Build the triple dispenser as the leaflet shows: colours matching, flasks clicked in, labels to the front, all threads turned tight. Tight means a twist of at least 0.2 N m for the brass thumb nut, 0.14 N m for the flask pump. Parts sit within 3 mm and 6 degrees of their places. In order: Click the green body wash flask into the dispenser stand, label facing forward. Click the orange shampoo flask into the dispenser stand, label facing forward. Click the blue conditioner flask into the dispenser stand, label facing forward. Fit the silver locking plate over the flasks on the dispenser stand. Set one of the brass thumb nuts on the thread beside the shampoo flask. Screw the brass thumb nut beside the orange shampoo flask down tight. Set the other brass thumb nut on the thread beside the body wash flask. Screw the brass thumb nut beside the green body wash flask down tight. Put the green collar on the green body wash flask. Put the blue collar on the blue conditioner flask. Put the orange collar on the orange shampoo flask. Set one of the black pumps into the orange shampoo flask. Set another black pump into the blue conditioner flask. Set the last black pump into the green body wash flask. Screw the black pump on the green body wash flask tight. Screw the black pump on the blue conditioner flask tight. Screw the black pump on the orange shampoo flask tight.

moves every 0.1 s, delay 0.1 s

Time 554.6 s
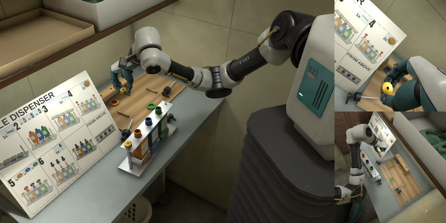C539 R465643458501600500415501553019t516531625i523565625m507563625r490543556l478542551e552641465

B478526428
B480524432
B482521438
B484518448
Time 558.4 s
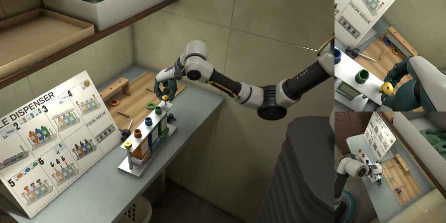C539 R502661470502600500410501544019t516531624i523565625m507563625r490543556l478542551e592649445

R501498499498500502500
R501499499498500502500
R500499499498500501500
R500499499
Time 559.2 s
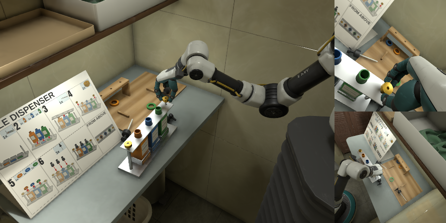C539 R502661470500600496410501544019t516531624i523565625m507563625r490543556l478542551e594649447

R501502499
R501502499
R501503499
R500503498
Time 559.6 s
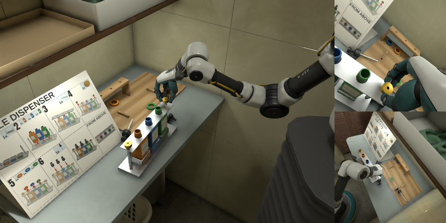C539 R502663470499600497410501544019t515531624i523565625m507563625r490543556l478542551e595649447

R500503498
R501502498
R501503498
R501503498
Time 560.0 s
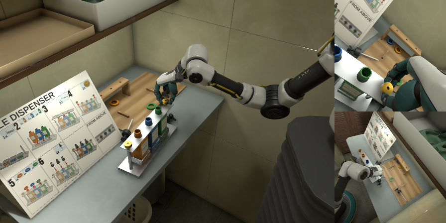C539 R502665470500600497410501544019t515531624i523565625m507564625r490543556l478542551e595649446

R501498498
hold
Rt501510498
hold
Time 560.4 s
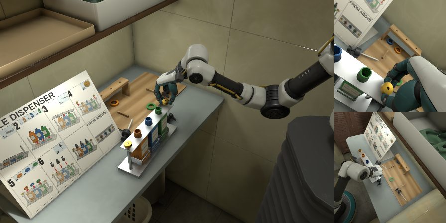C539 R502665470499600497410501544019t515531624i523565625m507564625r490543556l478542551e595649446

hold
hold
Rt501506499i500497499m500497499
Rt500501500i500499500m500499500
Rt500498500i500502500m500502500
Rt500496500i500504500m500504500
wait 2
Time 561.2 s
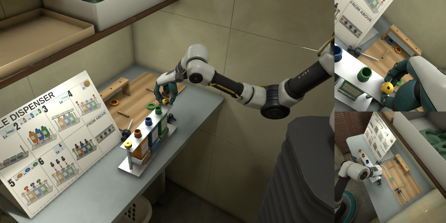C539 R502665470500600496410501544025t515528625i524569625m507567625r490543556l478542551e595649446

Ri500498500m500501500
Rt500498500i500498500r500499502l500499501
Ri500499500r500497503l500499503
Rr500497504l500499503
R503497506501500500500r500499506l501499505
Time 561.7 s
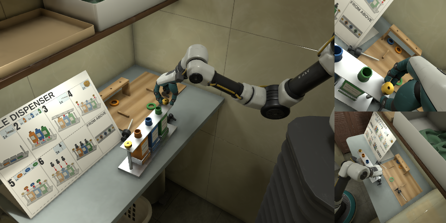C539 R502665470500600496410501544028t515525625i524568625m507569625r490541558l478541553e595649446

R508497519503499500500
R506497523503499500500r500499503l500500503
R496498513502499500500r500500502l500500502
R487498496r500500502
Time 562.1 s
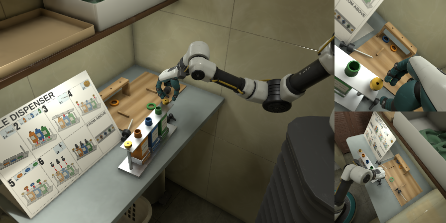C539 R504664477500600499410500543029t515525625i524568625m507569625r490540564l478540558e599647452

R485499481
R487498474l500500501
R488498473
R491498473t508505500l501499501
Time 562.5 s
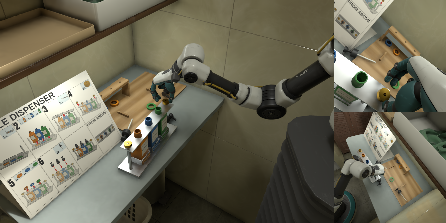C539 R498664471500600500409500542035t508518625i524568625m507569625r490540566l478540559e592649445

R498498477t508509499
R508499485t502504499
R516500495t500501500
R518499505t499499500
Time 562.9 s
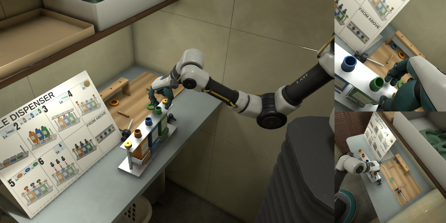C539 R497664463500600500409500542028t516526624i524568625m507569625r490540566l479539560e590651436

R517498515t499499500
R514498522
R514499526
R511499525m498492498
